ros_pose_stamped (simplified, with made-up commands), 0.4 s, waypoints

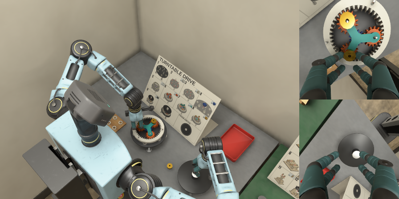R 363 -296 151, 0 0 -100, -71 70 0, 46, tips 19 -31 131, 19 31 131, -19 31 131, -19 -31 131. L 346 113 110, 0 0 -100, -57 -82 0, 25, tips 19 21 131, 19 -19 131, -19 -17 131, -19 18 131. Base. Camera -137 -506 1310, 42 45 -79, 69 -72 -4
right_pose: {position: {x: 0.3629, y: -0.2958, z: 0.1506}, orientation: {x: 0.385, y: -0.923, z: 0.001, w: 0.001}}
right_gripper: {position: 0.0460}
right_thumb: {thumb_x: 0.0186, thumb_y: -0.0309, thumb_z: 0.1314}
right_index: {index_x: 0.0186, index_y: 0.0313, index_z: 0.1309}
right_middle: {middle_x: -0.0186, middle_y: 0.0311, middle_z: 0.1313}
right_ring: {ring_x: -0.0186, ring_y: -0.0311, ring_z: 0.1313}
left_pose: {position: {x: 0.3460, y: 0.1133, z: 0.1096}, orientation: {x: -0.954, y: 0.301, z: 0.002, w: 0.001}}
left_gripper: {position: 0.0246}
left_thumb: {thumb_x: 0.0186, thumb_y: 0.0214, thumb_z: 0.1313}
left_index: {index_x: 0.0186, index_y: -0.0194, index_z: 0.1314}
left_middle: {middle_x: -0.0186, middle_y: -0.0173, middle_z: 0.1312}
left_ring: {ring_x: -0.0186, ring_y: 0.0177, ring_z: 0.1311}
base: {forward: 0.0000, left: 0.0000, turn_left: 0.000}

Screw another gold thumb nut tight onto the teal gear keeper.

right_pose: {position: {x: 0.3631, y: -0.2961, z: 0.1505}, orientation: {x: 0.385, y: -0.923, z: 0.001, w: 0.000}}
right_gripper: {position: 0.0459}
right_index: {index_x: 0.0186, index_y: 0.0310, index_z: 0.1309}
right_middle: {middle_x: -0.0186, middle_y: 0.0307, middle_z: 0.1310}
right_ring: {ring_x: -0.0186, ring_y: -0.0307, ring_z: 0.1310}
left_pose: {position: {x: 0.3560, y: 0.1201, z: 0.1099}, orientation: {x: -0.792, y: 0.611, z: 0.003, w: 0.003}}
left_gripper: {position: 0.0048}
left_thumb: {thumb_x: 0.0186, thumb_y: -0.0022, thumb_z: 0.1209}
left_index: {index_x: 0.0186, index_y: 0.0111, index_z: 0.1150}
left_middle: {middle_x: -0.0186, middle_y: 0.0104, middle_z: 0.1168}
left_ring: {ring_x: -0.0186, ring_y: -0.0101, ring_z: 0.1167}
base: {forward: 0.0000, left: 0.0001, turn_left: 0.000}
